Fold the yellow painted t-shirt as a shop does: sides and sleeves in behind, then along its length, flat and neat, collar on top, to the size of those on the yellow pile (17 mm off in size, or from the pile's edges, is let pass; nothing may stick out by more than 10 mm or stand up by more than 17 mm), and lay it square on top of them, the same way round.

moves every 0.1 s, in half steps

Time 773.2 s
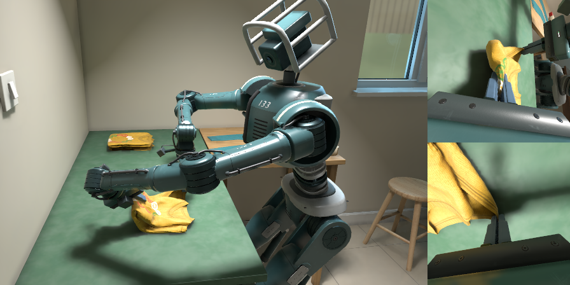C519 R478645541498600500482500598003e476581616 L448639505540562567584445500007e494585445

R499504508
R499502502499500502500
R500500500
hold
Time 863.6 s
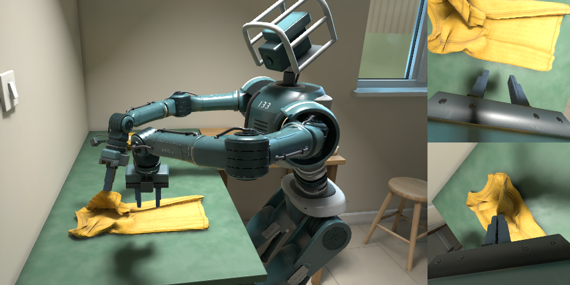C519 R419629507482593467510535593002e470577588 L458626475496596527599501512040e518561413

R490486522505492504500
R490484526505492504500
R490486526504492506500
R493490525502492505500
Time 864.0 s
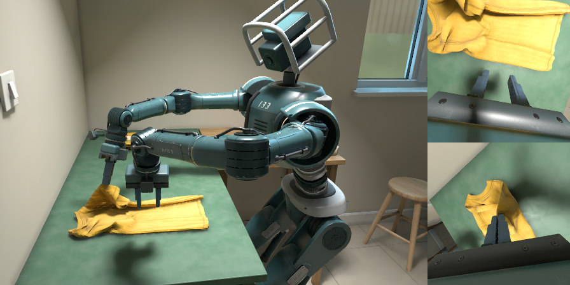C519 R417625512480593469503532595002e470576591 L458626475496596527599501512040e518561413

R494496521501494503500
R497498514501496503500
R499500508
hold
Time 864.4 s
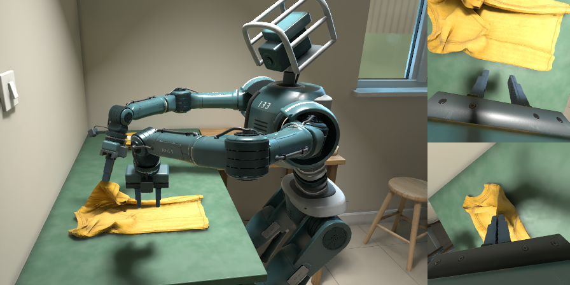C519 R416625515479593469499531595002e471575594 L458626475496596527599501512040e518562413

hold
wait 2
L493500502501500503500
L482500502500502504500
L471502504498502506500
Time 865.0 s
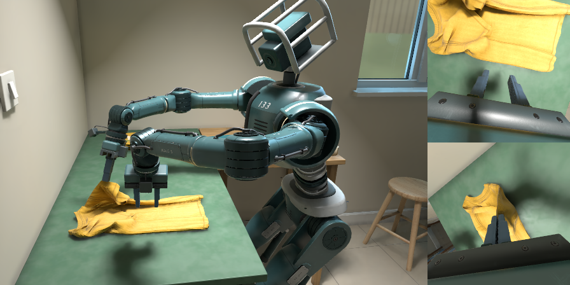C519 R416625515479593469500531595002e471575594 L456626475494596527599503511040e517562414

L461502507497502507500
L456502509498502510500e478496519
L454502508498502510500e477494521
L451504509498502510500
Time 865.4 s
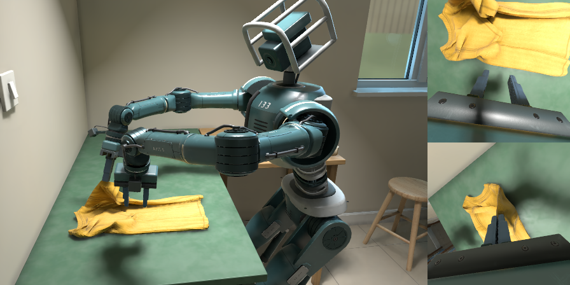C519 R416625515479593469500531595002e471575594 L447626477489596526599509510040e512561418

R500500500 L451506509498504510500
L453506510498504510500
L455506511498502512500
L455506513498502512500
